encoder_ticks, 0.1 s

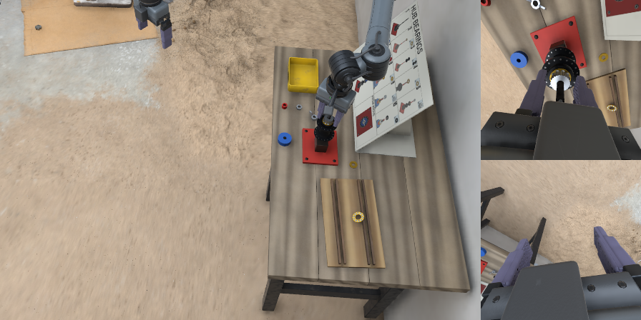R joints 29 -8 -14 65 2 -96 15, 578 -93 1096, 0 0 -100, 0 -100 0, 94. L joints -1 7 30 85 -66 -83 -134, 362 405 979, -1 0 -100, -19 98 1, 42. Torso joints 736. Base. Camera 1227 813 2153, -41 -35 -84, -70 72 5
2381,1958,1887,2792,2067,961,2213,94,2035,2126,2393,3010,1299,1100,525,42,736,0,0,2048

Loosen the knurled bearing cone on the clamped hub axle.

2380,1958,1886,2792,2067,961,2214,94,2029,2131,2387,3009,1307,1115,527,2,736,0,0,2048
